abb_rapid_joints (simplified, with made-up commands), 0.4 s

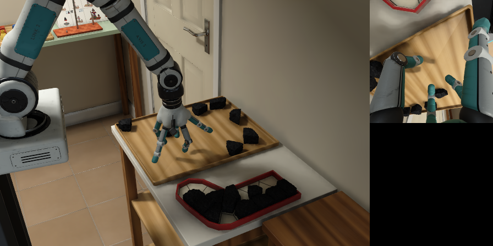R joints 0 24 125 8 27 -117, 498 17 76, 7 6 -100, -35 94 4, 67, tips 0 -41 147, 108 -35 133, 24 34 147, -24 34 147, -110 -36 132. Torso joints 680. Base. Camera 217 -1089 849, 23 82 -52, 96 -29 -3
MoveAbsJ [0.0,23.9,125.3,8.1,27.0,-117.3], v10, fine, tool0;
g_MoveTo 67.2;
Set_thumb [0.0,-41.4,146.5];
Set_index [108.5,-35.0,133.2];
Set_middle [24.4,34.0,146.8];
Set_ring [-24.4,33.5,146.8];
Set_little [-109.7,-35.5,132.1];
Set_torso [680.1];
Set_base [0.0,0.0,0.0];

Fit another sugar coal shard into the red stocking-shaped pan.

MoveAbsJ [-13.8,27.2,120.3,8.1,29.2,-138.1], v300, fine, tool0;
g_MoveTo 67.6;
Set_thumb [0.0,-41.5,146.5];
Set_index [112.9,-36.4,128.5];
Set_middle [24.5,34.3,146.8];
Set_ring [-24.7,33.6,146.8];
Set_little [-113.8,-36.9,127.8];
Set_base [-0.2,-0.2,0.0];
